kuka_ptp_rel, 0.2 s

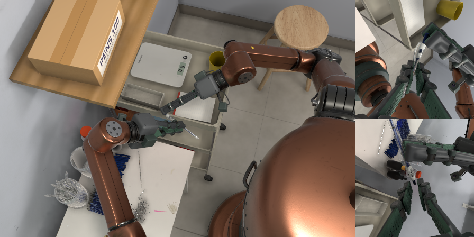R joints -3 49 9 131 -113 50 -126, 506 -223 969, 74 52 -43, 6 58 81, 15. L joints 69 15 -49 65 -73 92 20, 457 -172 960, -57 -51 -64, -34 -56 75, 7. Torso joints 363. Camera 314 209 1976, 14 -37 -92, -96 -28 -3

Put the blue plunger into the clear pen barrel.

R: PTP_REL {A1 0.13, A2 2.16, A3 2.02, A4 -1.49, A5 3.51, A6 0.51, A7 -1.39}
L: GRIP(0.0)
